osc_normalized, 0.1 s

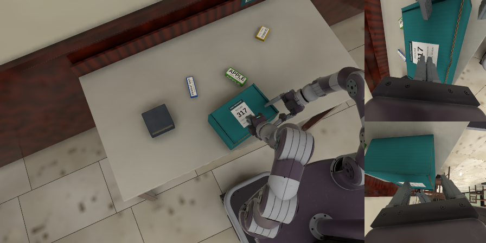R 405 -108 884, 8 73 -68, -96 -13 -26, 76. L 420 1 902, 65 -1 -76, -76 1 -65, 6. Base. Camera 148 374 2119, 30 -8 -95, -42 -91 -6

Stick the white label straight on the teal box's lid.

[0.000, -0.030, 0.067, 0.000, 0.000, 0.000, -0.62, -0.013, 0.114, 0.055, 0.000, 0.000, 0.000, 0.53, 0.000, 0.000, 0.000]
